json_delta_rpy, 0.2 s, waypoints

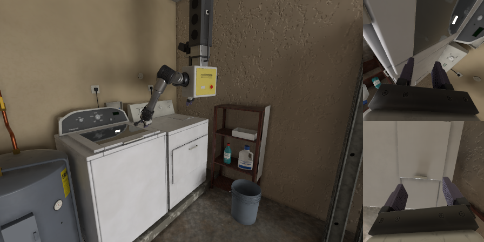R 393 -218 1177, 35 9 -93, 42 -91 7, 80. L 87 551 1113, 73 -16 -66, 68 13 72, 42. Base. Camera -1152 1168 1465, 75 -62 -24, -63 -77 0

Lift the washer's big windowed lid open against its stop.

{"right": {"position": {"x": -14.0, "y": 4.3, "z": -38.0}, "rotation": {"roll": 1.7, "pitch": -1.0, "yaw": -5.1}}, "left": {"position": {"x": -46.0, "y": 32.3, "z": -14.5}, "rotation": {"roll": 0.1, "pitch": 0.2, "yaw": 0.1}}}
